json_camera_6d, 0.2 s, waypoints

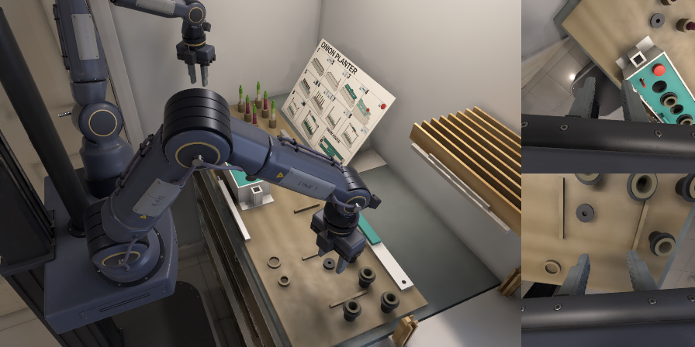R 159 192 863, 0 73 69, 60 55 -58, 46. L -199 -301 1249, -1 73 69, 91 28 -29, 32. Base. Camera 854, 0 -73 -69
{"right": {"position": [0.159, 0.192, 0.863], "rotation": [0.797, -0.417, 0.436, 0.604, 0.548, -0.579], "gripper": 0.046}, "left": {"position": [-0.199, -0.301, 1.249], "rotation": [0.404, -0.625, 0.668, 0.915, 0.281, -0.291], "gripper": 0.032}, "base": [0.000, 0.000, 0.000]}

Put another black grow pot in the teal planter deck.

{"right": {"position": [0.185, 0.225, 0.831], "rotation": [0.797, -0.413, 0.440, 0.604, 0.546, -0.581], "gripper": 0.046}, "left": {"position": [-0.199, -0.301, 1.249], "rotation": [0.404, -0.625, 0.667, 0.915, 0.281, -0.291], "gripper": 0.032}, "base": [0.000, 0.000, 0.000]}
